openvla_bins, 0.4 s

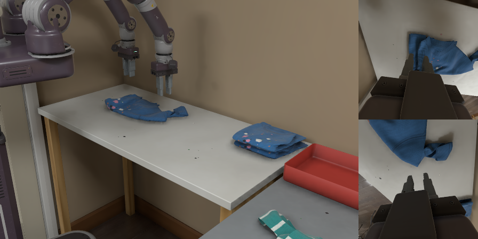R -59 -111 1552, -1 93 38, 84 -20 50, 28. L -229 -212 1792, -1 92 38, 72 27 -64, 26. Base. Camera 624, 0 -92 -38

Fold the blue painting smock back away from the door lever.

128 128 128 128 128 128 76 157 134 113 128 141 133 70 125 126 143
